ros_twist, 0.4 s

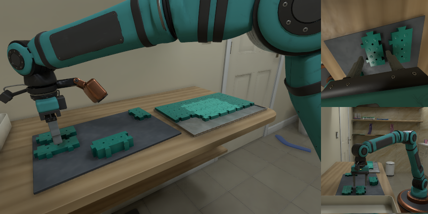R 733 517 59, 0 0 -100, 100 2 0, 65. Camera 177 508 316, 77 -52 -36, -57 -82 -2

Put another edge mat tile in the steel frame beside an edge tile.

twist: {linear: {x: -0.001, y: 0.000, z: -0.002}, angular: {x: -0.01, y: 0.00, z: -0.01}}
gripper: {position: 0.065}
